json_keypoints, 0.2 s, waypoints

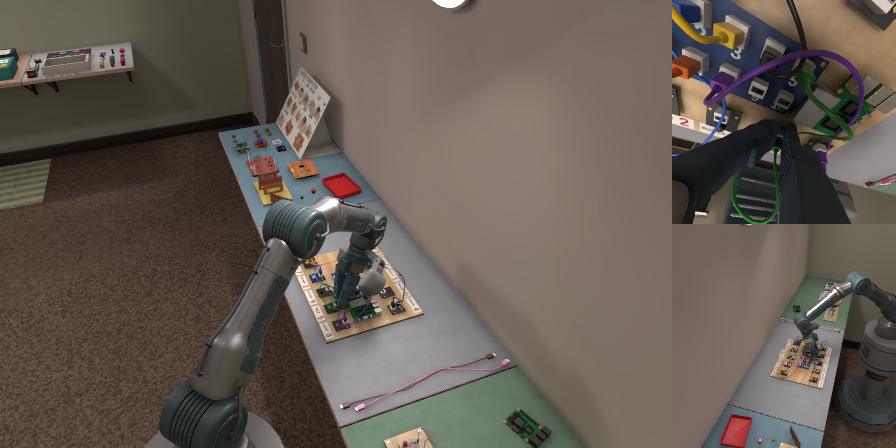R 557 180 34, -44 1 -90, -19 -98 8, 8. Base. Camera -148 -598 1063, 54 61 -58, 73 -68 -3
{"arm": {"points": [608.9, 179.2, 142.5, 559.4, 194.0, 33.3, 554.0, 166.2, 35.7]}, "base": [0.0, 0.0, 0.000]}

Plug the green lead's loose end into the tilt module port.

{"arm": {"points": [608.6, 178.4, 140.9, 559.9, 198.1, 31.3, 552.5, 160.4, 34.6]}, "base": [-0.1, -0.1, 0.000]}
